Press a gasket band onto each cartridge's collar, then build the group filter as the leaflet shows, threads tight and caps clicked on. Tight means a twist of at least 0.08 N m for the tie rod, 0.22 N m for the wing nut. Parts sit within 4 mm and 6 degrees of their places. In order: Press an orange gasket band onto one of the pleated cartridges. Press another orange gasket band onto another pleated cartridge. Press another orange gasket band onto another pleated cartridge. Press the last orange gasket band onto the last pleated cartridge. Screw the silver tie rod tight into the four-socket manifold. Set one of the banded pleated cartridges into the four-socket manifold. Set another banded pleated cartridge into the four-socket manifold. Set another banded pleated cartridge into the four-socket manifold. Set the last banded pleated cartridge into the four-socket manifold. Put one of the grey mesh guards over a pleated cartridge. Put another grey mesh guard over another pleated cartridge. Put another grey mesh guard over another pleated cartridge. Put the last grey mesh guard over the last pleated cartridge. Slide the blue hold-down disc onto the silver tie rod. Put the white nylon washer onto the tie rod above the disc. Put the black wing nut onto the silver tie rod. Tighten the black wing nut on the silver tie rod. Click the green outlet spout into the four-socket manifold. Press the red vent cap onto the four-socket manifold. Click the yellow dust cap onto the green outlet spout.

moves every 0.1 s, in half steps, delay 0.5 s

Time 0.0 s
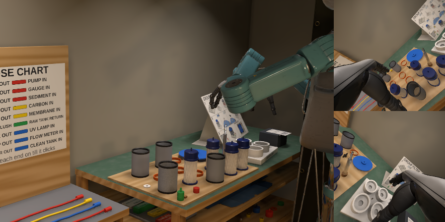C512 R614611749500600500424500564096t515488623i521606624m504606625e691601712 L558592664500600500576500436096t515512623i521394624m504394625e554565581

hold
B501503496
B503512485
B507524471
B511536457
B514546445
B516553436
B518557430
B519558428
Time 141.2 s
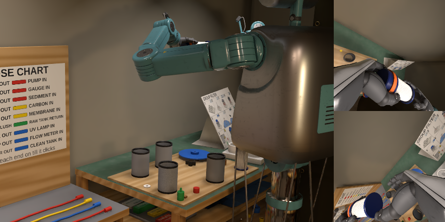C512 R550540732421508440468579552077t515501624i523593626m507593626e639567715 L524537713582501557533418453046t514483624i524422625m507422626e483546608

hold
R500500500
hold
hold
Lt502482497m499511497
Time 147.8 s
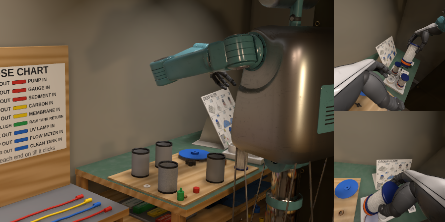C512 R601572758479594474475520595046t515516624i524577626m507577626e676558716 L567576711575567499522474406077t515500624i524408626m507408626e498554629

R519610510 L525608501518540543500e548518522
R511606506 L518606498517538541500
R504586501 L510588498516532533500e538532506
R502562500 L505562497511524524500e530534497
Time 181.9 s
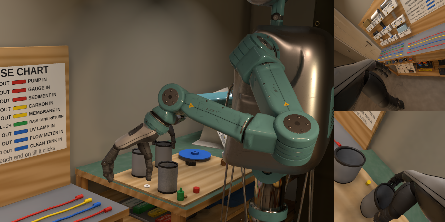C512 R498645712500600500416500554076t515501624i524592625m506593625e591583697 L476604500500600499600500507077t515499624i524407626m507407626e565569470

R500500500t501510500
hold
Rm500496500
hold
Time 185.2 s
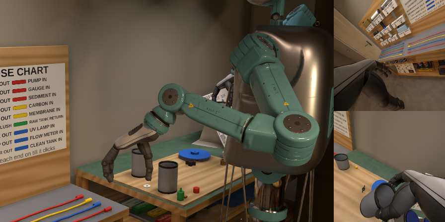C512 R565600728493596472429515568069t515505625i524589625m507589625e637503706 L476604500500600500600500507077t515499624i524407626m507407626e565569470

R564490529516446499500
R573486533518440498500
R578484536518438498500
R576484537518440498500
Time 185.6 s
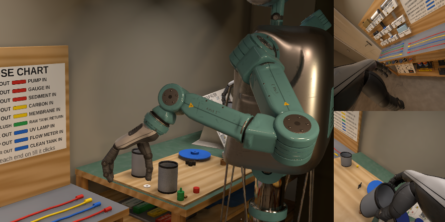C512 R576600732488597478420504560069t515505625i524589625m507589625e652511700 L476604500500600500600500507077t515499624i524407626m507407626e565569470

R569486534518444498500
R559492528514452497500
R539510518510472498500
R517522511503490497500
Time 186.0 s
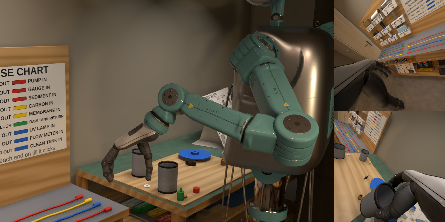C512 R591599739496599487403499523069t515505625i524589625m507589625e660521695 L476604500500600500600500507077t515499624i524407626m507407626e565569470

R505518505502498498500
hold
hold
hold
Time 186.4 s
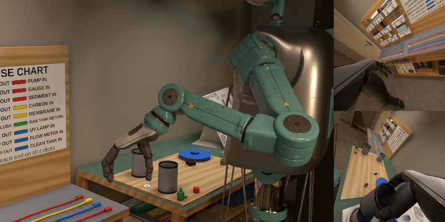C512 R604596746499600497401498487069t515505625i524589625m507589625e660526695 L476604500500600500600500507077t515499624i524407626m507407626e565569470

hold
hold
hold
R502514498500500502500
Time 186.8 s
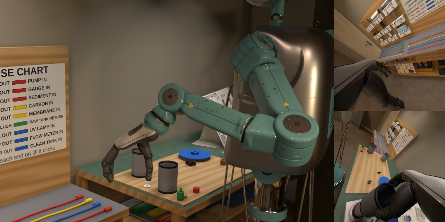C512 R608599748500600500402500478069t515505625i524589625m507589625e659527697 L476604500500600499600500507077t515499624i524407626m507407626e565569470

R502530498501500504500
R500540500
R500548500
R500568500
R500586500
R500590500
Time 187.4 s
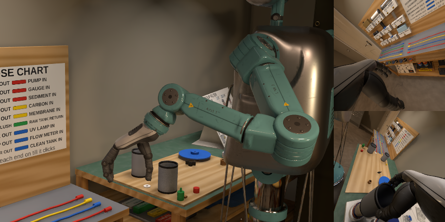C512 R608600748500600500402500479069t515505625i524589625m507589625e659527697 L476604500500600499600500507077t515499624i524407626m507407626e565569470

R500584500
R502564500502500500500
R502542500
R500522500
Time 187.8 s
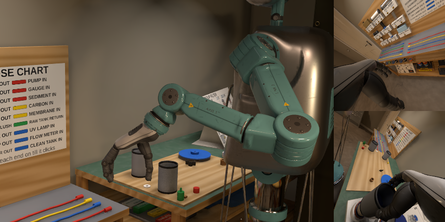C512 R608613747498600500402498479069t515505625i524589625m507589625e657531699 L476604500500600499600500507077t515499624i524407626m507407626e565569470

hold
hold
hold
Rt501505500i499497500m500498500
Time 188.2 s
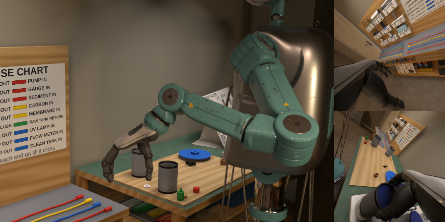C512 R608628747498600501402499478069t515505625i524589625m507589625e651536704 L476604500500600499600500507077t515499624i524407626m507407626e565569470

R502500500t499500500i500500501m500499500
Rt500499500i500501500m500501500
Rt500498500i500502500m500502500
R500500500t500498500i500502500m500503500
Rt500497500i500503500m500503500
Rt500495500i500506500m500506500
Rt500495500
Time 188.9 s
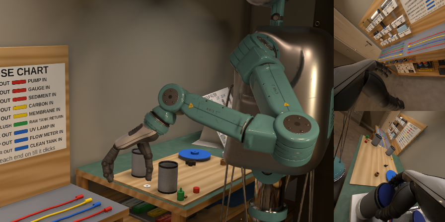C512 R608630747499600501402499479070t515504624i524590626m507589625e649537705 L476604500500600499600500507077t515499624i524407626m507407626e565569470

hold
hold
hold
hold
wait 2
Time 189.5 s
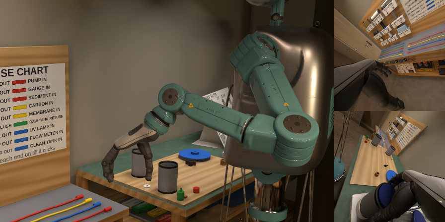C512 R608630747499600501402499479085t515497624i524597626m507596626e649537705 L476604500500600499600500507077t515499624i524407626m507407626e565569470

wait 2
R500488500
R500464500
R500436498
R500412498
R500398500
R500394502
R500392500
R500392500
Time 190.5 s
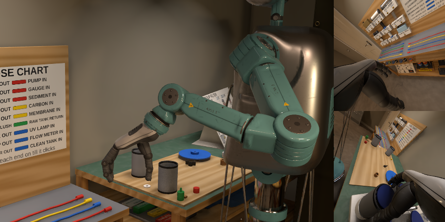C512 R608629748499600501402499479085t515497624i524597626m507597625e651536704 L476604500500600499600500507077t515499624i524407626m507407626e565569470

R500394500
R500396500
R500408500
R500430500
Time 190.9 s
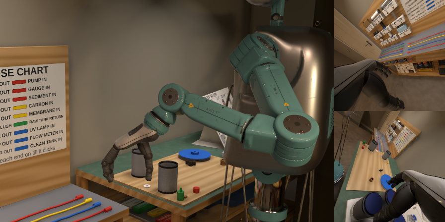C512 R608610747499600501402499479085t515497624i524597626m507597625e658530698 L476604500500600499600500507077t515499624i524407626m507407626e565569470

R498456500
hold
R500498500
hold
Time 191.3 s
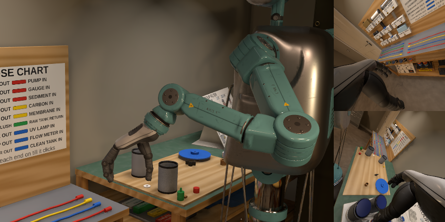C512 R608585747499600501402499479085t515497624i524597626m507597625e662524693 L476604500500600499600500507077t515499624i524407626m507407626e565569470

R500500500
hold
R498500500
R492500500499498496500
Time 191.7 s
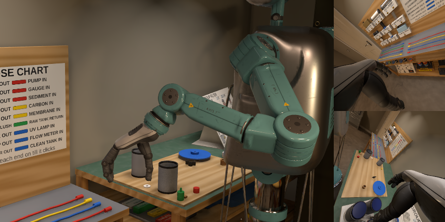C512 R608574747499600501402499479085t515497624i524597626m507597625e662522693 L476604500500600499600500507077t515499624i524407626m507407626e565569470

R484498500501496494500
R475498497502494489500
R465500498501492487500
R456502495500492484500e473486524
R447504491502490481500e466484530
